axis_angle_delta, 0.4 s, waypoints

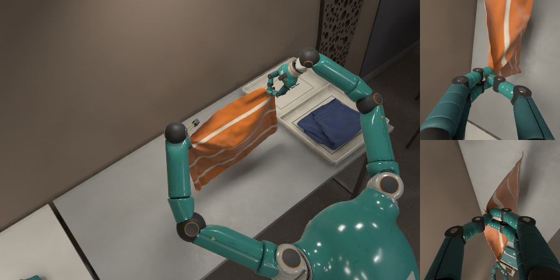R 637 -170 1204, 47 32 -82, -88 7 -48, 0, tips 0 -5 143, 12 7 144, -12 5 144. L 642 245 1199, 47 -32 -82, -88 -10 -47, 0, tips 0 2 144, 12 -3 148, -12 0 146. Base. Camera -257 657 2367, 55 -32 -77, -57 -82 -7

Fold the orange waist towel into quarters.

right position: 5.9 -0.2 -0.8; rotation: 0.00 -1.00 0.01 5.4; thumb: 0.0 1.4 -0.8; index: 0.0 -1.1 -0.5; middle: 0.0 -1.0 -0.5
left position: 5.8 0.9 -0.8; rotation: 0.13 -0.98 -0.15 5.5; gripper: 0.0; thumb: 0.0 -2.3 -1.6; index: 0.0 2.5 -1.4; middle: 0.0 1.9 -1.2
base: 0.0 0.0 0.0
